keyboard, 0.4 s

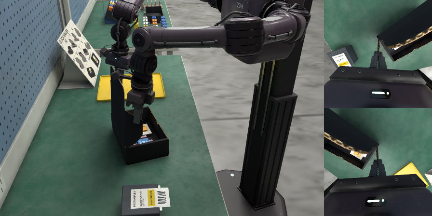R -183 601 1198, -11 99 -9, -85 -4 53, 2. L -89 601 923, -14 99 0, 34 4 94, 2. Base. Camera 806, -1 52 86, 100 1 0

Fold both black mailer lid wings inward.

R> d12 f2 s8 k1 e17 j1 x2 L> d6 f1 w15 i1 q16 j1 x2
